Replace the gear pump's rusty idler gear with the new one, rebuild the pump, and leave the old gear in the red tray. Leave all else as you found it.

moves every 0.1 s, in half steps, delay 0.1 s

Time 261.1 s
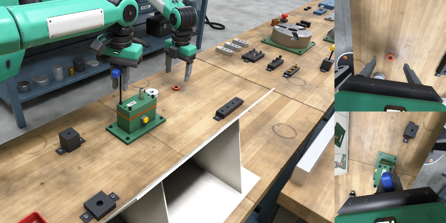C536 R472606426500600500407501536017e404552363 L517630493501600500575500434080e462562568

R497500499500610500500
R497500499499608498500e495474512
R496500499499610498500
R497500499498610501500
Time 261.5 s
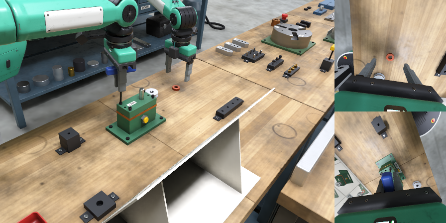C536 R472606426501600500461500592017e403547364 L517630493501600500575500434080e462562568

R498500501498610501500
R498502501500608500500
R497502499499608498500
R497502499499608498500
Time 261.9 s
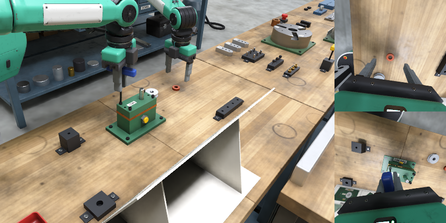C536 R472606426500600500540500591017e402541366 L517630493501600500575500434080e462562568

R497502499498608501500e495470525
R497502499498610501500
R497502499500610500500
R497502499500606500500
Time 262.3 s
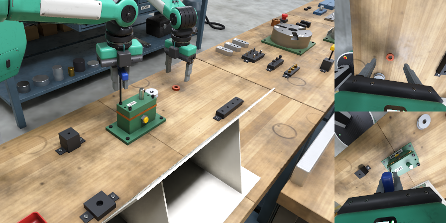C536 R472606426500600500594500534017e400535370 L517630493501600500575500434080e462562568

R497502499500592500500
R497500499498572501500
R497494499498540501500
R497486499498510501500
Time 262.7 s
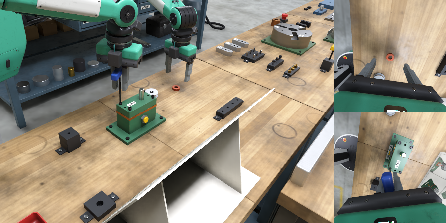C536 R472606426500600500597500474017e398530374 L517630493501600500575500434080e462562568

R497484499499476498500
R496490499499446498500
R496496499500418500500
R497498499500400500500
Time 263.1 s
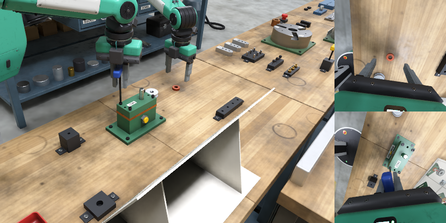C536 R472605426500600499600500499017e398530373 L517630493501600500575500434080e462562568

R497498499500392500500
R496498501500390500500
R496498501500390500500e511530488
R497498499500390500500
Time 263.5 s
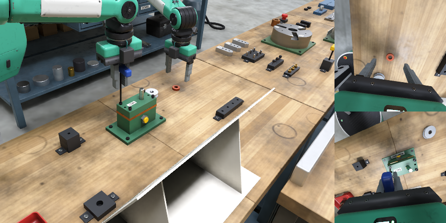C536 R472605426500600499571500571017e400536369 L517630493501600500575500434080e462562568

R497496499500392500500
R497498499500392500500
R497498499502390499500
R496498499500392500500
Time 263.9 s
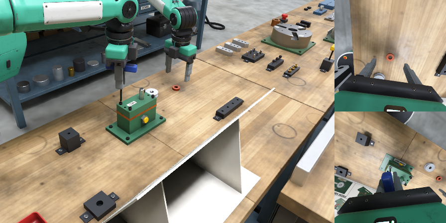C536 R472604426501600499498501600017e402542366 L517630493501600500575500434080e462562568

R496498499500392500500e509524495
R496498499500390500500
R497498499500390500500
R497498499500390500500
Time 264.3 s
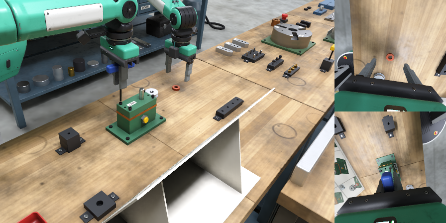C536 R472604426501600500426501567017e403547364 L517630493501600500575500434080e462562568

R497498499500392500500
R497498499500390500500
R497498499500390500500e506520500
R497498499500390500500
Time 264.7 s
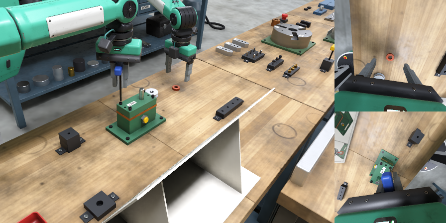C536 R472604426501600500400501493017e404553362 L517630493501600500575500434080e462562568

R497498499500390500500
R497498499500388500500
R498498501500390500500
R498498501500392500500e508516504
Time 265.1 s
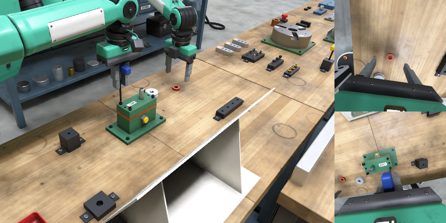C536 R472604426501600500436500423017e405557362 L517630493501600500575500434080e462562568

R496498501500390500500
R496498499500394500500
R497500499500408500500
R497504499500430500500
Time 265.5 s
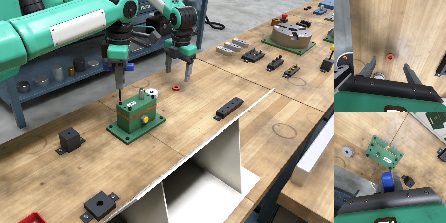C536 R472604426500600500510500400017e406560361 L517630493501600500575500434080e462562568

R497506499500460500500
R496506499
R496504499500498500500
R498504501
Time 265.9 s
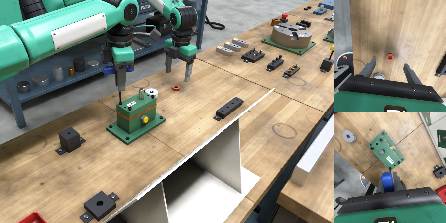C536 R472606426500600500534500406017e407562361 L517630493501600500575500434080e462562568

R498502501
R497500499499500498500
R497500499
hold
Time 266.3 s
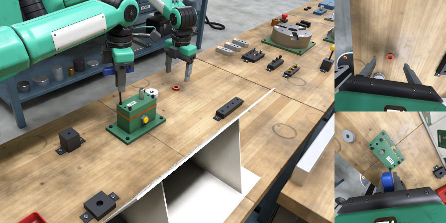C536 R472607426500600500534499406017e407563361 L517630493501600500575500434080e462562568

R497500499500504500500
R497500499500524500500
R497500499500550500500
R497500499500578500500e499488504
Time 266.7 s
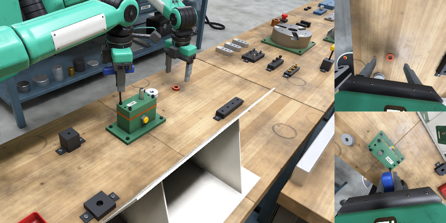C536 R472607426500600500523500403017e407562361 L517630493501600500575500434080e462562568

R497500499499596498500
R497500499499602498500
R497500499500604500500
R497500499502604499500
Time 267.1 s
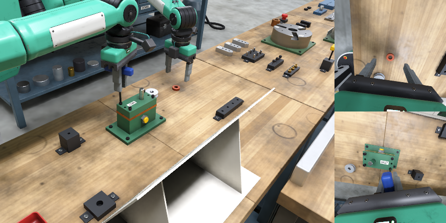C536 R472607426500600500455500411017e406559361 L517630493501600500575500434080e462562568

R497500499500602500500
R497500499499604498500
R497500499499604498500e497482505
R497500499499602498500
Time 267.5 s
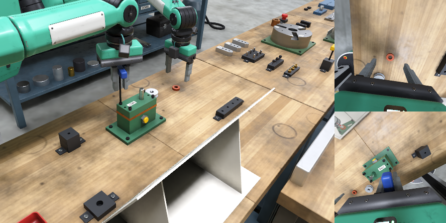C536 R472607426500600500405500467017e405557362 L517630493501600500575500434080e462562568

R497500499500604500500
R497500499500604500500
R497500499500604500500e499480511
R497500499499604498500
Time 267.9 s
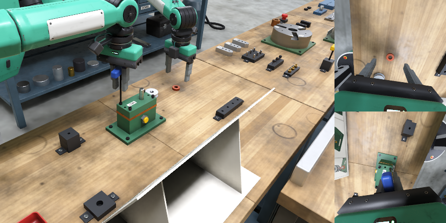C536 R472607426500600500409500542017e404553362 L517630493501600500575500434080e462562568

R496500499499604498500
R498500501500604500500
R498500501500604500500
R498500501498604501500
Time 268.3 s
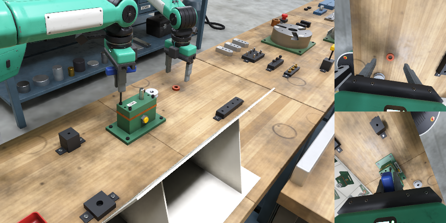C536 R472607426500600500463500593017e403548363 L517630493501600500575500434080e462562568

R497500499500604500500e496476514
R497500499500604500500
R497500499497604499500
R498500501497604499500
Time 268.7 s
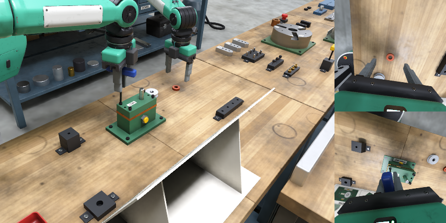C536 R472607426500600500539500592017e402543366 L517630493501600500575500434080e462562568

R497502499500602500500
R497502499500604500500
R497502499500600500500
R497502499500588500500
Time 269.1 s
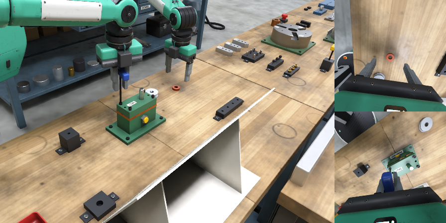C536 R472607426500600500591500540017e400537368 L517630493501600500575500434080e462562568

R497502499500568500500
R497502499500540500500
R497502499500518500500
hold
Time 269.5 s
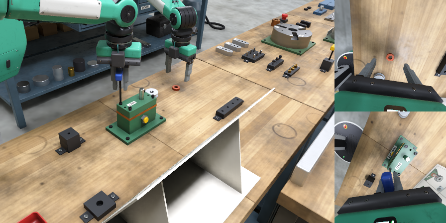C536 R472607426501600500600499502017e399534371 L517630493501600500575500434080e462562568

hold
R497500499500486500500
R497498499500474500500
R497492499500476500500
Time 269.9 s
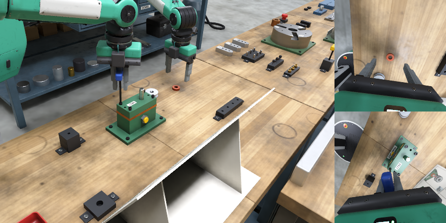C536 R472607426501600500600499507017e399534371 L517630493501600500575500434080e462562568

R497482499500482500500
R497474499500474500500
R496470499500460500500e501498502
R496460499500436500500
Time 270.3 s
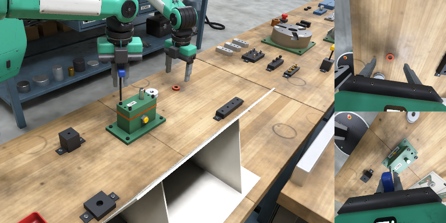C536 R472603426500600500597500525017e399534370 L517630493501600500575500434080e462562568

R498450501500414500500
R505460503500400500500
R512478505500396500500
R515492508500396500500
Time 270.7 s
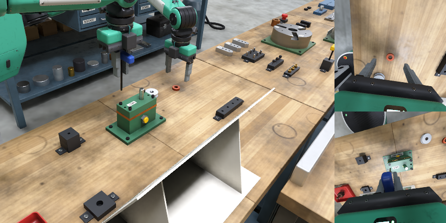C536 R473595427500600500563500578017e400535369 L517630493501600500575500434080e462562568

R518498509500392500500
R518500511502394499500
R518500511502394499500
R518500509499394498500e518526517
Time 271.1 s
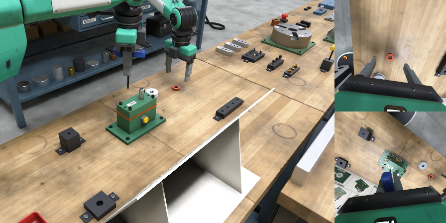C536 R478595429500600500489500599017e404542371 L517630493501600500575500434080e462562568

R518500509499394498500e517522522
R518500509500394500500e517524522
R518500509500394500500
R519500508500392500500
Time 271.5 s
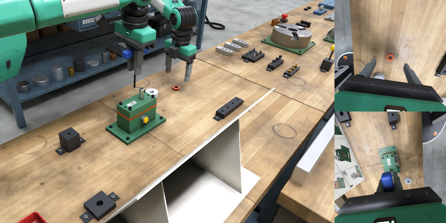C536 R482595431500600499422501563017e408547374 L517630493501600500575500434080e462562568

R519500508502394499500
R518500511502394499500
R518500509499394498500
R518500511499392498500
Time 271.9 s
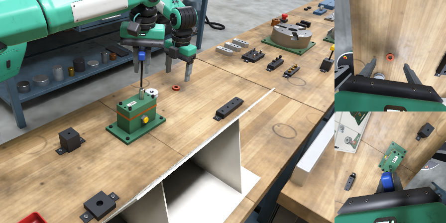C536 R487596433500600500401500489017e411552379 L517630493501600500575500434080e462562568

R518500509500394500500
R518500509500394500500
R518500509499396498500
R518500509499398498500
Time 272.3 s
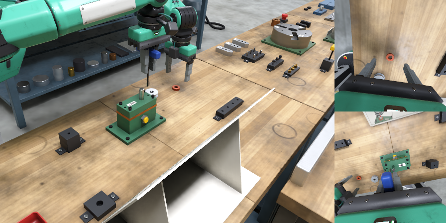C536 R491596435500600500437500422017e414555384 L517630493501600500575500434080e462562568

R515498508500406500500
R511498507500426500500
R505498503499450498500
R500498500499474498500
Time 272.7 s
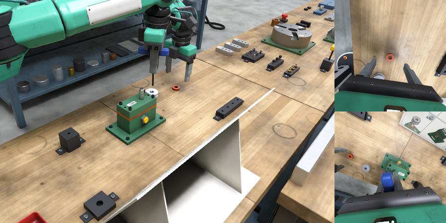C536 R495596437500600500493500400017e415558390 L517630493501600500575500434080e462562568

R497498499500492500500
hold
hold
hold
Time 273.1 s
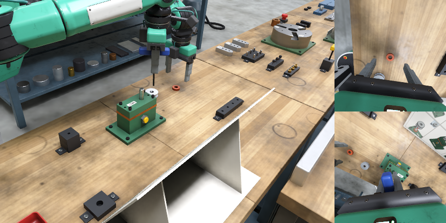C536 R495596437500600500500500400017e416558391 L517630493501600500575500434080e462562568

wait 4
R496504499500490500500
R496512499500480500500
R497520499500468500500
R497526499500462500500
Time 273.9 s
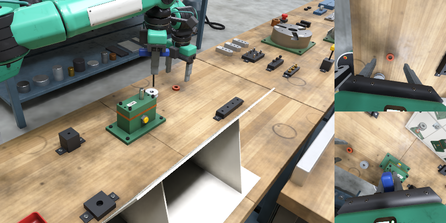C536 R495598437500600500507500400017e416559391 L517630493501600500575500434080e462562568

R496528499500468500500
R496524499500480500500
R496520499
R496514499
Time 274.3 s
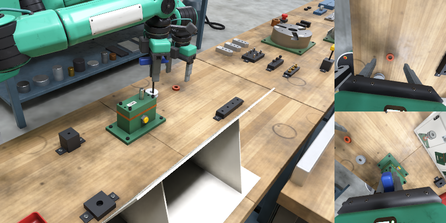C536 R495604437500600500529500404017e416562389 L517630493501600500575500434080e462562568

R497506499
hold
hold
hold
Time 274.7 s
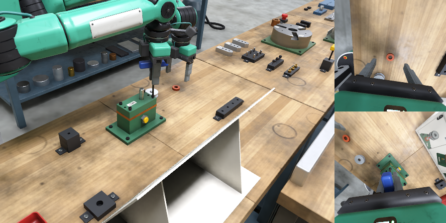C536 R495606437500600500530500405017e416563389 L517630493501600500575500434080e462562568

R497500499499526498500
R497500499499554498500
R497500499500580500500
R497500499500598500500
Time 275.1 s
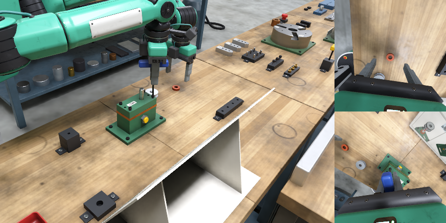C536 R495606437500600500505500400017e416563389 L517630493501600500575500434080e462562568

R497500499499606498500
R496500499499606498500
R497500499499606498500e500494506
R497500499500606500500
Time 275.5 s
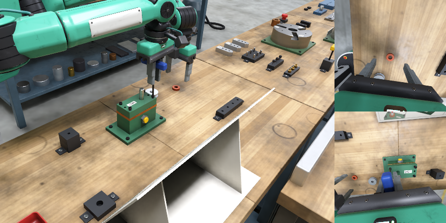C536 R495606437500600499434500425017e416562389 L517630493501600500575500434080e462562568

R497500499500604500500
R497500499499606498500
R497500499499604498500
R497500499499606498500
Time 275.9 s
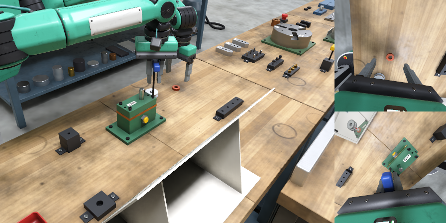C536 R495606437500600499400500493017e416560389 L517630493501600500575500434080e462562568

R497500499499606498500
R497500499499606498500
R497500499499606498500
R497500499499604498500e499490509
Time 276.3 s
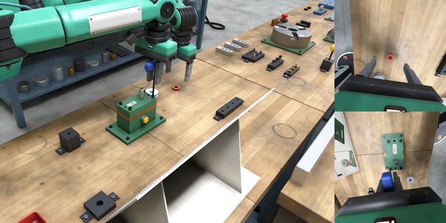C536 R495606437500600500424500565017e416559389 L517630493501600500575500434080e462562568

R497500499499606498500
R497500499499606498500
R497500499499606498500
R497500499499606498500
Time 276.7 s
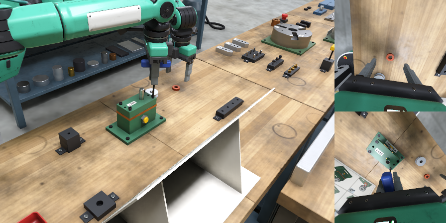C536 R495606437500600500492500600017e415556390 L517630493501600500575500434080e462562568

R498500501500606500500
R498500501500606500500
R497500499499606498500
R497500499499604498500
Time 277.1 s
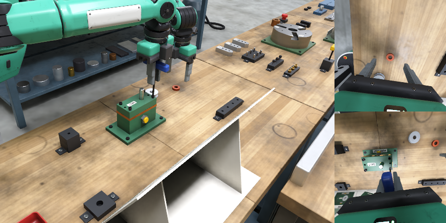C536 R495606437500600500565500576017e414554390 L517630493501600500575500434080e462562568

R497500499500604500500
R497500499498604501500
R497502499498606501500
R497502499498602501500
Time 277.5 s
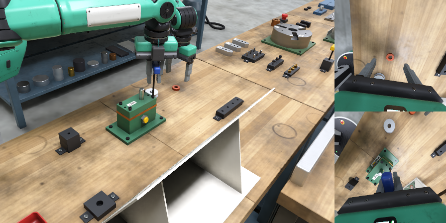C536 R495606437500600500600500510017e414552391 L517630493501600500575500434080e462562568

R497502499499588498500
R497500499499568498500
R497494499500540500500
R497486499500510500500
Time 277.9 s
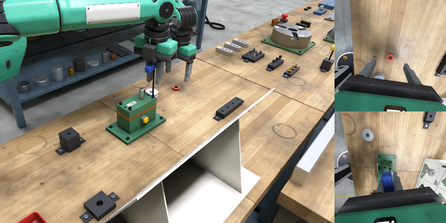C536 R495606437500600500588500453017e413550392 L517630493501600500575500434080e462562568

R497484499500474500500
R497488499499446498500
R496494499500420500500
R495496497500400500500
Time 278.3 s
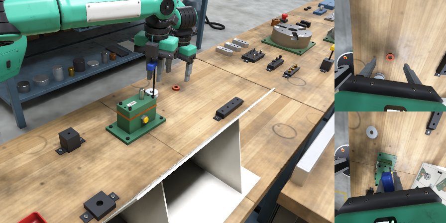C536 R495604437500600499597499476017e413550393 L517630493501600500575500434080e462562568

R495498497500392500500
R496498499500392500500
R496498501500392500500
R497498499500390500500e504510505
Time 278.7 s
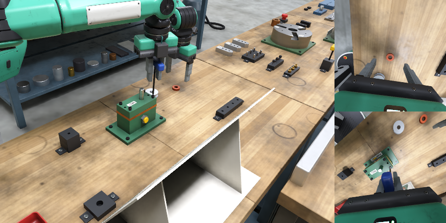C536 R495604437500600499585500552017e414552391 L517630493501600500575500434080e462562568

R496498499500390500500
R496498499500390500500
R496498499500390500500
R497498499502392499500
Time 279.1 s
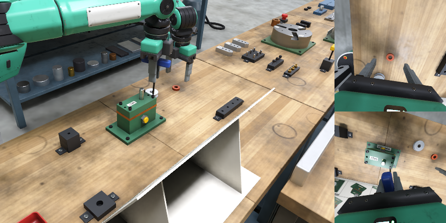C536 R495604437500600499521501598017e414554391 L517630493501600500575500434080e462562568

R497498499500390500500
R496498499500390500500
R496498499500392500500
R497498499500390500500
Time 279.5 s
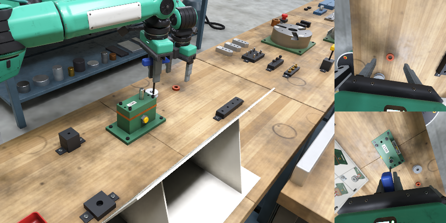C536 R495604437501600499444501583017e415556390 L517630493501600500575500434080e462562568

R497498499500390500500
R496498499500392500500
R496496499500390500500
R497496499500388500500
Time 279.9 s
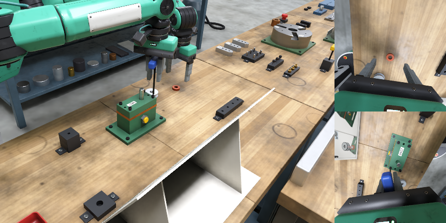C536 R495604437501600499401501517017e415558389 L517630493501600500575500434080e462562568

R497498499501390502500
R497498499501392502500
R496498499500392500500
R496498499499390498500
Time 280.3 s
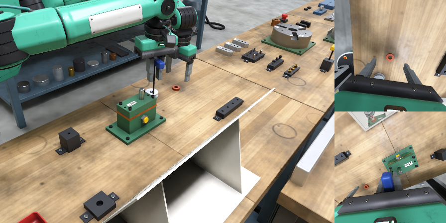C536 R496604437500600500420500439017e416560389 L517630493501600500575500434080e462562568

R496498499500390500500
R497498499500394500500
R497500499500408500500
R496504499500430500500
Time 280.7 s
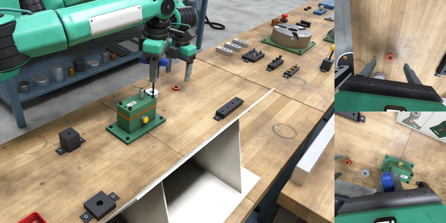C536 R496604437500600500487500401017e416561389 L517630493501600500575500434080e462562568

R496506499500460500500
R497506499500486500500
R497504499
R496504499
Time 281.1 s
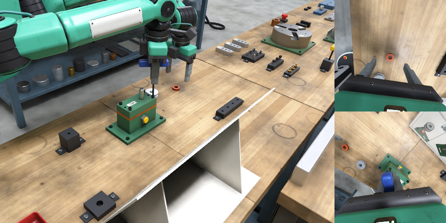C536 R495605437500600500512500401017e416563389 L517630493501600500575500434080e462562568

R497504499
hold
hold
R497500499499528498500
